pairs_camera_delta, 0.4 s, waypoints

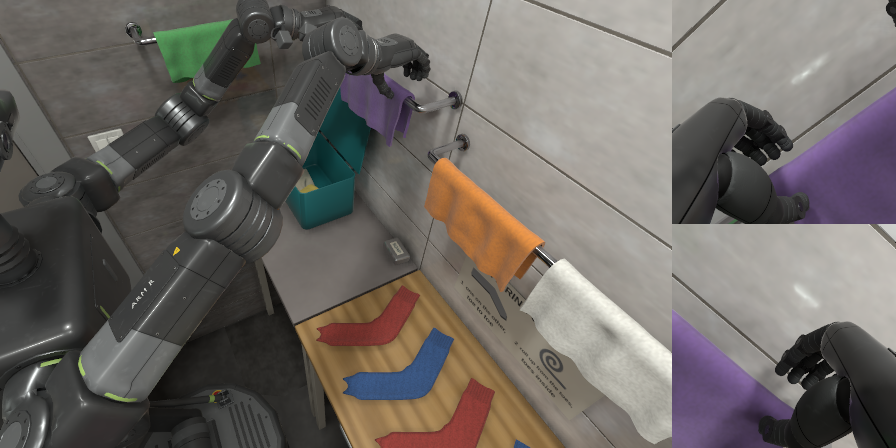R 126 -282 763, 37 37 85, 66 -75 4, 41, tips 15 19 125, 21 75 126, 4 75 126, -12 75 121, -28 78 109. L 32 -394 878, 57 38 72, -74 62 26, 42, tips 15 -18 124, 21 -75 126, 4 -75 125, -12 -76 122, -28 -78 109. Base. Camera 1755, 0 -69 -73

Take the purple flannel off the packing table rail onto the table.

R: position x=-1 y=+5 z=+7 rotation rx=+0.4 ry=+0.0 rz=+0.0 grip=-3 thumb thumb_x=+0 thumb_y=+1 thumb_z=+0 index index_x=+0 index_y=-2 index_z=+0 middle middle_x=+0 middle_y=-2 middle_z=+0 ring ring_x=+0 ring_y=-2 ring_z=+0 little little_x=+0 little_y=-3 little_z=+0 | L: position x=+5 y=+4 z=+6 grip=-2 thumb thumb_x=+0 thumb_y=-2 thumb_z=+0 index index_x=+0 index_y=+2 index_z=+0 middle middle_x=+0 middle_y=+2 middle_z=+0 ring ring_x=+0 ring_y=+2 ring_z=+0 little little_x=+0 little_y=+1 little_z=+0 | base forward=+0 left=+0 turn_left=+0.0
